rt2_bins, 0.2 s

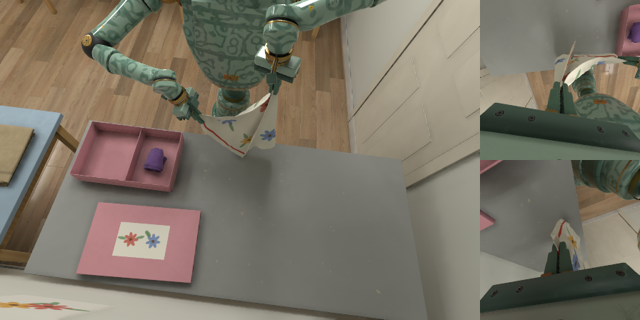R 334 -89 268, 5 52 -86, -99 13 3, 2. L 356 153 516, -1 8 -100, -35 -93 -7, 3. Base. Camera 881 88 1112, -43 -1 -90, -12 99 5

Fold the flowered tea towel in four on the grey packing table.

0 119 120 151 108 134 134 255 116 144 118 131 128 199 243 128 128 128
